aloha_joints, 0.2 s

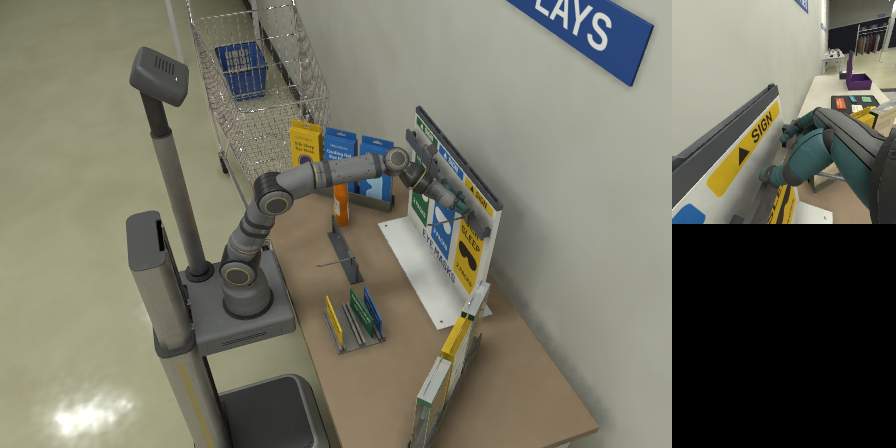R joints 20 18 17 72 124 -47 -53, 637 -158 385, 81 -1 -59, -1 -100 0, 30, tips 14 8 104, 13 63 105, 5 36 63. Torso joints 577. Base. Camera 10 -1111 1344, 21 70 -68, 95 -30 -3
[0.350, 0.321, 0.302, 1.261, 2.168, -0.828, -0.923, 0.37, 0.014, 0.008, 0.104, 0.013, 0.063, 0.105, 0.005, 0.036, 0.063, 0.577, 0.000, 0.000, 0.000]

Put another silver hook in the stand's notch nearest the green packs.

[0.357, 0.317, 0.304, 1.258, 2.180, -0.832, -0.937, 0.42, 0.011, 0.008, 0.104, 0.011, 0.073, 0.105, 0.005, 0.036, 0.063, 0.577, 0.000, 0.000, 0.000]
